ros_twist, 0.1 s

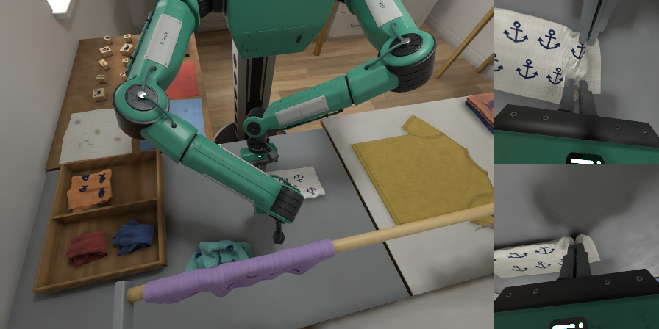R 564 -136 29, -42 0 -91, 0 -100 0, 2. L 483 -133 27, 41 0 -91, 1 -100 1, 8. Base. Camera 826 -283 719, -50 15 -85, 24 97 3

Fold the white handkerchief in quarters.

right_twist: {linear: {x: 0.001, y: -0.005, z: -0.004}, angular: {x: 0.00, y: 0.00, z: 0.00}}
right_gripper: {position: 0.003}
left_twist: {linear: {x: 0.011, y: -0.032, z: -0.004}, angular: {x: 0.10, y: 0.01, z: 0.05}}
left_gripper: {position: 0.019}
cmd_vel: {linear: {x: 0.000, y: 0.000}, angular: {z: 0.00}}
